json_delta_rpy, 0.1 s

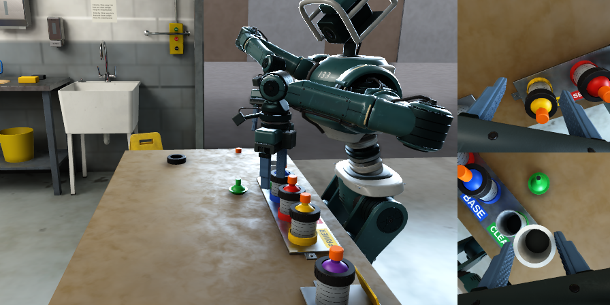R 286 -6 173, 17 33 -93, 89 -46 0, 56. L 330 406 158, -1 0 -100, -57 -82 0, 73. Base. Camera 507 1292 490, -8 -95 -29, -100 8 1

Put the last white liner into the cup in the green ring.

{"right": {"position": {"x": -10.9, "y": 6.3, "z": 1.8}, "rotation": {"roll": 0.1, "pitch": 0.0, "yaw": 1.1}, "grip": 0.50}, "left": {"rotation": {"roll": 0.1, "pitch": -0.2, "yaw": 0.1}}}
